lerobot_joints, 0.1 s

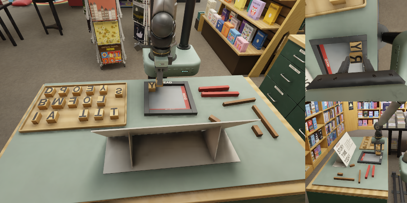R joints 24 2 13 142 -1 36 -98, 326 -58 75, 0 0 -100, -100 6 0, 39. Torso joints 517. Camera 896 -152 498, -71 8 -70, 10 100 2
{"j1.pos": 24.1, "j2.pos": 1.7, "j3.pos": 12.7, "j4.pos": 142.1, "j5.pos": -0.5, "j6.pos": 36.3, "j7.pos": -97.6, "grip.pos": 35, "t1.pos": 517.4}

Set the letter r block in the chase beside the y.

{"j1.pos": 23.9, "j2.pos": 3.8, "j3.pos": 12.6, "j4.pos": 142.7, "j5.pos": -1.4, "j6.pos": 33.7, "j7.pos": -96.8, "grip.pos": 27, "t1.pos": 517.4}
